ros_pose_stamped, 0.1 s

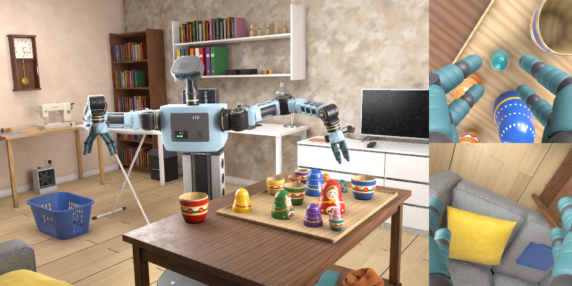R 390 -338 995, 0 0 -100, 0 100 0, 112, tips 19 -66 131, 19 66 131, -19 66 131, -19 -66 131. L 98 721 923, -5 29 -96, 99 16 0, 36, tips 19 26 132, 19 -26 131, -19 -27 132, -19 26 132. Base. Camera 2091 636 1339, -95 -25 -17, -25 97 -3
right_pose: {position: {x: 0.3904, y: -0.3377, z: 0.9949}, orientation: {x: 0.000, y: -1.000, z: 0.000, w: 0.001}}
right_gripper: {position: 0.1117}
right_thumb: {thumb_x: 0.0186, thumb_y: -0.0659, thumb_z: 0.1312}
right_index: {index_x: 0.0186, index_y: 0.0657, index_z: 0.1312}
right_middle: {middle_x: -0.0186, middle_y: 0.0657, middle_z: 0.1312}
right_ring: {ring_x: -0.0186, ring_y: -0.0657, ring_z: 0.1312}
left_pose: {position: {x: 0.0984, y: 0.7214, z: 0.9229}, orientation: {x: -0.643, y: -0.752, z: -0.094, w: 0.112}}
left_gripper: {position: 0.0360}
left_thumb: {thumb_x: 0.0186, thumb_y: 0.0261, thumb_z: 0.1316}
left_index: {index_x: 0.0186, index_y: -0.0260, index_z: 0.1307}
left_middle: {middle_x: -0.0186, middle_y: -0.0265, middle_z: 0.1316}
left_ring: {ring_x: -0.0186, ring_y: 0.0264, ring_z: 0.1315}
base: {forward: 0.0000, left: 0.0000, turn_left: 0.000}

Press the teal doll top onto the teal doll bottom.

right_pose: {position: {x: 0.3903, y: -0.3374, z: 0.9951}, orientation: {x: 0.000, y: -1.000, z: 0.000, w: 0.001}}
left_pose: {position: {x: 0.0967, y: 0.7210, z: 0.8845}, orientation: {x: -0.643, y: -0.752, z: -0.094, w: 0.112}}
left_gripper: {position: 0.0362}
left_index: {index_x: 0.0186, index_y: -0.0267, index_z: 0.1308}
left_middle: {middle_x: -0.0186, middle_y: -0.0264, middle_z: 0.1316}
left_ring: {ring_x: -0.0186, ring_y: 0.0264, ring_z: 0.1316}
base: {forward: -0.0002, left: 0.0000, turn_left: 0.000}
